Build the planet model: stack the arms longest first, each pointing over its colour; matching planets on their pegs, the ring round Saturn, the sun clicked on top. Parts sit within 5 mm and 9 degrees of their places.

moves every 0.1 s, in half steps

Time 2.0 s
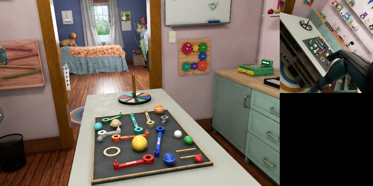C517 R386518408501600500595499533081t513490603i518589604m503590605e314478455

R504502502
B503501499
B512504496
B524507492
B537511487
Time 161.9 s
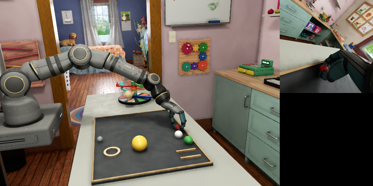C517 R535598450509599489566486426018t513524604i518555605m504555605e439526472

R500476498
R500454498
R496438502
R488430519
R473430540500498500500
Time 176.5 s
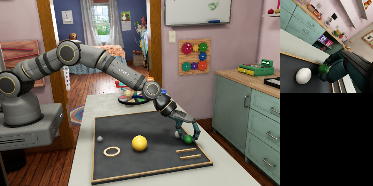C517 R540596423513599495593486465024t513520604i518557605m504557605e440518445

R493456517
R486454545
R474454576
R461454614500498500500e464436569
R451456638
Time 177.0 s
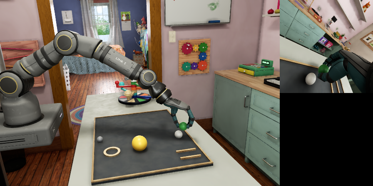C517 R536586435513599495593486465024t513520604i517557605m504557605e436510451

R445458655500496500500
R441460663
R440462668
R440462668500496502500
R440462668
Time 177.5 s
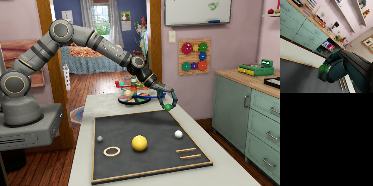C517 R526578466513599495593486467024t513520604i517557605m504557605e426501469

R440462668
R440462668500496500500
R440464668
R440464668502496500500
R440464668
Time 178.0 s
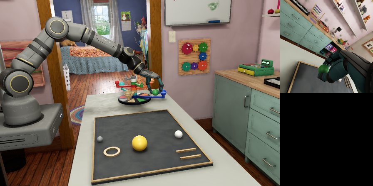C517 R516572494513599495594486469024t513520604i517557605m504557605e416498480

R442464667502496500500
R440464668500496500500
R441466665
R441470663500496500500
R448480645
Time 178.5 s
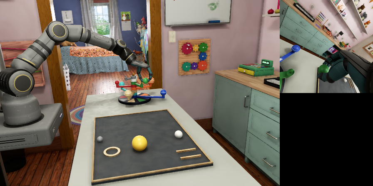C517 R506565526514599496595486471024t513520604i517557605m504557605e411501490

R456490622
R469504585
R480514552
hold
hold
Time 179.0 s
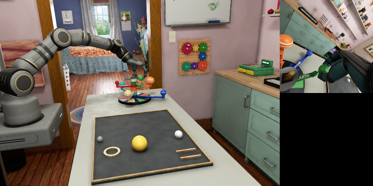C517 R500565543513599496595486472024t513520604i517557605m504557605e411508497

Rt501520494i500488497m500492498
hold
hold
R502502498
R502504498t501523492i499485495m500491496
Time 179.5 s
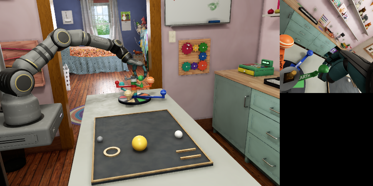C517 R500565543513599496595486472024t513520604i518557606m503557606e411508497

R504508498504500502500t502529489i499482493m500489495
R506514496506500503500i499481493m500488495
R506516496t503529489
R504516496506500501500
R502514498
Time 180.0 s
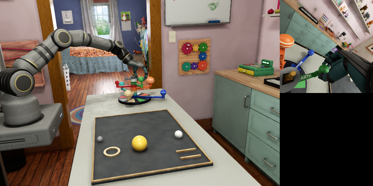C517 R500567543512599499595488471023t512521604i519556605m502557605e412508496

R500512498502500500500
R500512500t504527490i498484494m501490496
R500514500t503521493i498490497m502491497
hold
Rt503524492i498487496m501490497
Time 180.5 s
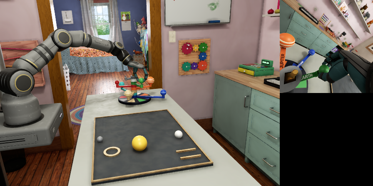C517 R500568543512599499595488471023t512521604i519555605m503558606e412509497

Rt504526491i498485495m501488496
Rt504529489i497483494m501487495
hold
hold
Rt503522493i499487496m502490496
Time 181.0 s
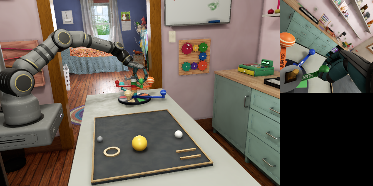C517 R500569543512599499595488471022t513521604i518555605m502558606e412509497

R500504496t502520493i499488496
R502510496504500504500
R502516496508500505500
R502520496t502524492i499486495m501489496
R502524496506500505500t502526491i499484495m501488496
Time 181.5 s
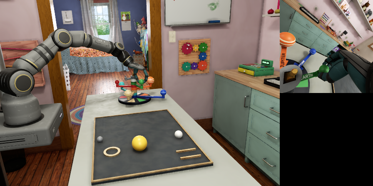C517 R500570543511599502595491471023t513521604i518555605m503557606e412509496

R500526498t503529489i499482494m501487495
R500526498
R500522498
hold
R500508496
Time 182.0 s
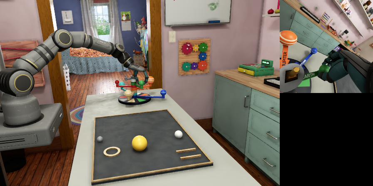C517 R500572543510599504595492471022t513522604i520555605m503558606e413509496

R500504496
R500500496498500500500
R500496496
hold
R502500496498500500500
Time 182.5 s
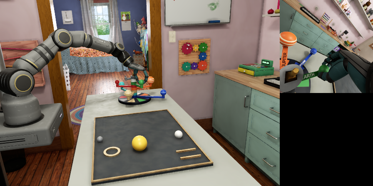C517 R500571543510599503595491471022t514521604i520554605m503557605e413509496

hold
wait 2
R500500494t501522493i498487496m501490497
Rt500508498i499496499m500497499
R502498496t500499500i500501500m500501500
R502498496t500499500i500501500m500501500
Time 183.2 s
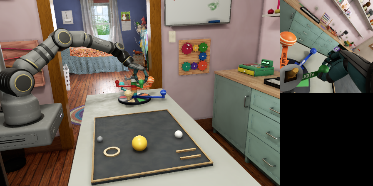C517 R500571543510599502595491471024t514520605i520556606m502558606e412508496

Rt500499500i500501500m500502500
R502498496t500499500i500502500m500502500
R500488496t500496500i500506500m500505500
R502476496t499492499i499511499m501507499
R501464492i498508500
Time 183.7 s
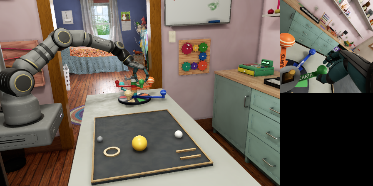C517 R500568543510599502595491471039t514513604i519564605m503565605e412508495

R506462481t499497500m501503500
R514472455500498500500
R524486422500496500500
R537502385498486498500
R546514354498478498500t500501500
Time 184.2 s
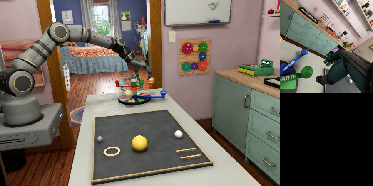C517 R503564534510599503596491473042t513512604i518567606m504566605e412502490

R551524335498468498500
R552530327498462498500
R552532325498458498500
R554532325498456498500
R554534325498454498500
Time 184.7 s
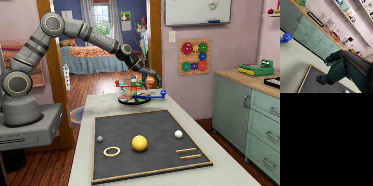C517 R514570500510599504600490499042t513512604i518567606m504566605e415493474

R554534323496454496500
R554532323496454496500
R555532321498454494500
R557528319500454494500e543570290
R557526319500456494500e531596293
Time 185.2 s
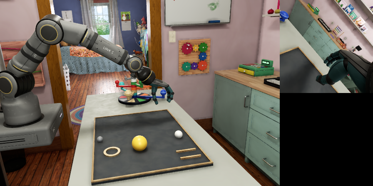C517 R523577468510599504595489529042t513512604i518567606m504566605e425497443

R557528317501460494500e523618315
R556536323501464494500
R547552342501474494500
R536566373500482496500
R523568416
